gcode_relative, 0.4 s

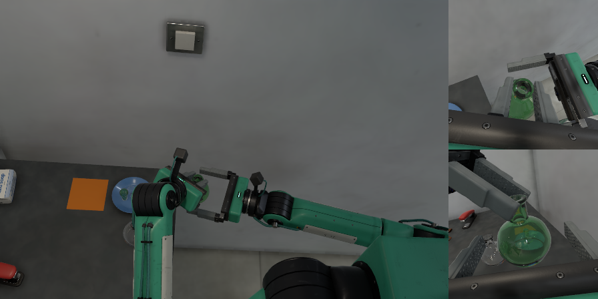R 463 393 150, 24 97 -8, 97 -24 0, 110. L 461 398 202, 64 -45 -63, -58 -82 0, 27. Camera -119 445 1168, 57 -10 -82, 0 -99 12

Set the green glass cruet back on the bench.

T1 G91 G1 X-12.5 Y-45.0 Z3.7
T2 G91 G1 X2.4 Y27.2 Z0.4 A0.3 B0.0 C1.5 S0.1
